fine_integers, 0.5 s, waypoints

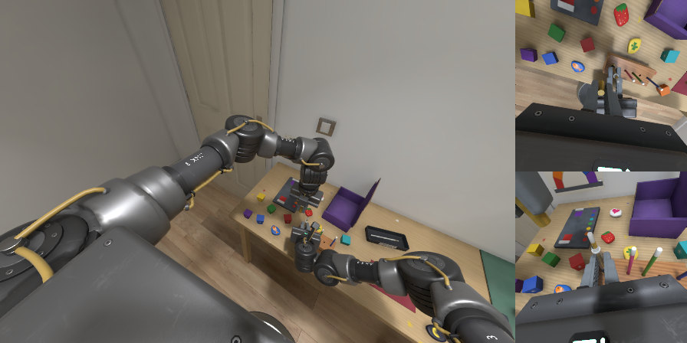R 561 28 107, 85 15 -50, 18 -98 0, 11. L 561 65 214, 0 0 -100, -3 -100 0, 12. Base. Camera 122 38 824, 63 33 -70, 47 -88 0
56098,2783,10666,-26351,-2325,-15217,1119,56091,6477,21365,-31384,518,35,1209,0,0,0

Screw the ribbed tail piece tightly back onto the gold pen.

56075,2833,10606,-26387,-2328,-15166,616,56285,2768,20026,-31395,529,-24,714,-5,0,1
